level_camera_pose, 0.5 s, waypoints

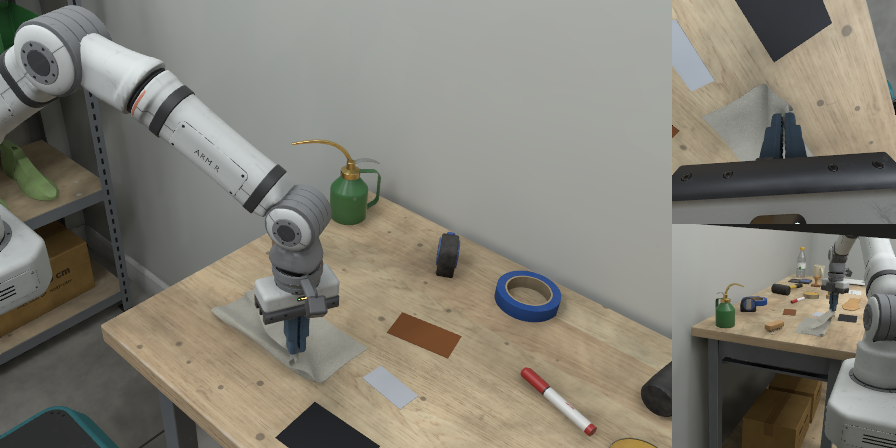R -30 712 722, -1 100 -1, -92 -1 -40, 3. Camera 781, 2 57 82, 100 -4 0
R492678430499600499408499460003

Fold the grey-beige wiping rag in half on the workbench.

R506683436499600500429500430006
